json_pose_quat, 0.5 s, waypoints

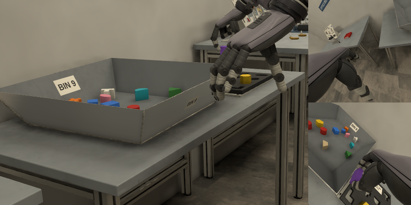R 329 -427 907, 0 0 -100, 90 -44 -1, 39, tips 15 19 124, 23 73 125, 5 73 125, -12 43 56, -28 40 51. L 486 386 955, 0 0 -100, -100 0 0, 96, tips 15 12 123, 26 -105 124, 5 -106 125, -16 -106 122, -40 -102 103. Base. Camera 712 1147 1149, -7 -96 -26, -99 9 -6
{"right": {"position": [0.329, -0.427, 0.907], "rotation": [0.002, -0.849, -0.528, 0.001], "gripper": 0.039, "thumb": [0.015, 0.019, 0.124], "index": [0.023, 0.073, 0.125], "middle": [0.005, 0.073, 0.125], "ring": [-0.012, 0.043, 0.056], "little": [-0.028, 0.040, 0.051]}, "left": {"position": [0.486, 0.386, 0.955], "rotation": [0.001, 0.707, -0.707, 0.001], "gripper": 0.096, "thumb": [0.015, 0.012, 0.123], "index": [0.026, -0.105, 0.124], "middle": [0.005, -0.106, 0.125], "ring": [-0.016, -0.106, 0.122], "little": [-0.040, -0.102, 0.103]}, "base": [0.000, 0.000, 0.000]}

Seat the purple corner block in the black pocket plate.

{"right": {"position": [0.290, -0.470, 0.806], "rotation": [0.004, -0.904, -0.429, 0.000], "gripper": 0.025, "thumb": [0.016, 0.034, 0.122], "index": [0.022, 0.066, 0.124], "middle": [0.005, 0.065, 0.123], "little": [-0.027, 0.040, 0.051]}, "left": {"position": [0.487, 0.386, 0.956], "rotation": [0.000, 0.707, -0.707, 0.000]}}
